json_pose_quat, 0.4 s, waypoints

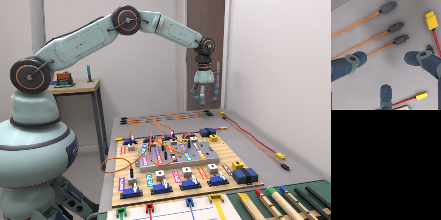R 637 110 78, 2 0 -100, 55 -83 1, 59, tips 0 -37 147, 32 18 146, -32 19 147. Base. Camera 302 -831 367, 15 94 -31, 98 -17 -4
{"arm": {"position": [0.637, 0.110, 0.078], "rotation": [0.002, 0.957, 0.290, 0.010], "gripper": 0.059, "thumb": [0.000, -0.037, 0.147], "index": [0.032, 0.018, 0.146], "middle": [-0.032, 0.019, 0.147]}, "base": [0.000, 0.000, 0.000]}

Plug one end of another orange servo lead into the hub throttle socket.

{"arm": {"position": [0.650, 0.120, 0.056], "rotation": [0.004, 0.964, 0.267, 0.013], "index": [0.033, 0.019, 0.147]}, "base": [-0.001, 0.000, 0.000]}
